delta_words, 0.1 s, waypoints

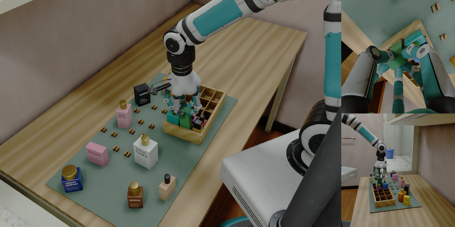R 50 649 711, 9 100 1, 43 -4 90, 14, tips 0 -18 146, 22 -7 145, 7 12 144, -7 12 144, -23 -7 145. Base. Camera 1545, 1 69 73, 100 -1 0

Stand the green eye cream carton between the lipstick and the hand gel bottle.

R right 9 down 15 away 5 tipnear 2 tipleft 4 close 14t500526482i466506476m497474484r504475484l534507476 B500500500
